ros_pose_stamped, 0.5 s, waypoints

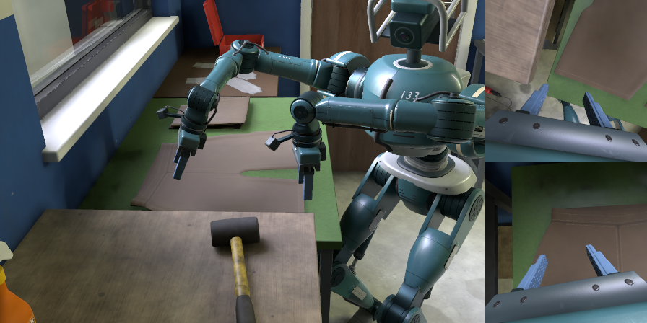R 601 -319 908, 30 -24 -92, -56 -83 4, 75. L 445 10 925, 0 -1 -100, -58 -82 1, 67. Base. Camera 1215 754 1565, -54 -70 -47, -77 63 -4
right_pose: {position: {x: 0.6010, y: -0.3191, z: 0.9076}, orientation: {x: 0.939, y: -0.282, z: 0.181, w: 0.074}}
right_gripper: {position: 0.0751}
left_pose: {position: {x: 0.4448, y: 0.0101, z: 0.9247}, orientation: {x: 0.953, y: -0.304, z: 0.000, w: 0.005}}
left_gripper: {position: 0.0670}
base: {forward: 0.0000, left: 0.0000, turn_left: 0.000}

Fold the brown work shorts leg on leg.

right_pose: {position: {x: 0.6747, y: -0.3682, z: 0.8698}, orientation: {x: 0.902, y: -0.351, z: 0.233, w: 0.093}}
right_gripper: {position: 0.0676}
left_pose: {position: {x: 0.4556, y: -0.0040, z: 0.8642}, orientation: {x: 0.932, y: -0.363, z: -0.002, w: 0.004}}
left_gripper: {position: 0.0625}
base: {forward: 0.0000, left: -0.0001, turn_left: 0.000}
